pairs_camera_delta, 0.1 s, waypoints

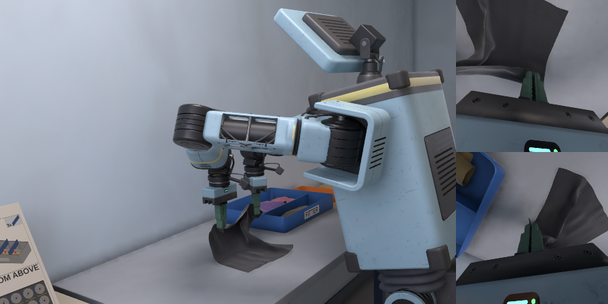R 95 197 1641, 5 99 14, 25 12 -96, 2. L -20 220 1494, 4 99 14, -62 14 -77, 3. Base. Camera 534, -5 -99 -14

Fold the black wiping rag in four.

R: position x=+17 y=-1 z=-13 rotation rx=+0.0 ry=-0.3 rz=+0.5 grip=-2 | L: position x=+16 y=-1 z=-13 rotation rx=+0.2 ry=-0.4 rz=-0.8 grip=+3
